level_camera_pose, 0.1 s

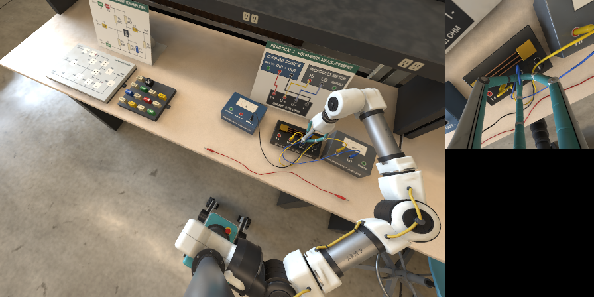R 394 760 339, 3 100 0, 2 0 -100, 1, tips 0 -6 198, 7 4 199, -7 4 199. Base. Camera 849, 0 93 36, 100 1 0
R598690335503600500502500400001t500500500i500500500m500500500 B500500500

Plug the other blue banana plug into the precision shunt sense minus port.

R599693335503600500502500400025t500518492i475486487m526485487
